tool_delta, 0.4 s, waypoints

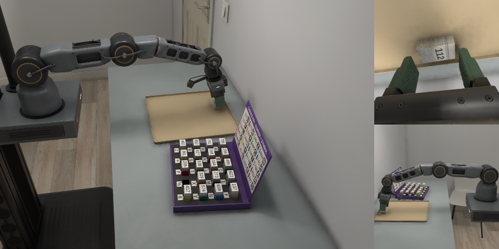R 140 757 1229, 20 98 4, -20 0 98, 65. Base. Camera 804, 1 59 81, 100 -2 0

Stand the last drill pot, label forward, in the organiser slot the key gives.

R505501524500500500487 B500500500
